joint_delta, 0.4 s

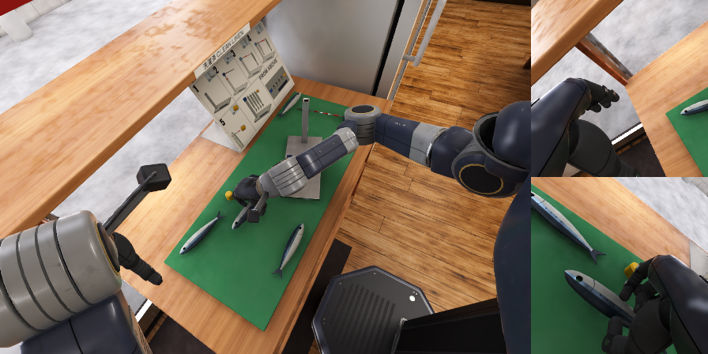R joints 19 69 -78 95 36 -86 71, 530 -6 43, 0 7 -100, 100 -1 0, 12, tips 18 27 107, 17 65 109, 6 45 63, -10 42 56, -22 42 51. L joints 42 97 -41 83 65 -109 29, 536 255 325, 0 0 -100, -100 0 0, 96, tips 15 12 123, 21 -106 124, 4 -106 125, -13 -107 122, -28 -104 102. Torso joints 466. Base. Camera 262 223 695, 36 -43 -83, -85 -51 -10

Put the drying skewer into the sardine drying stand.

R459472480501463494539488t499504497i501493497m500500500r500500500l500500500 B500500500
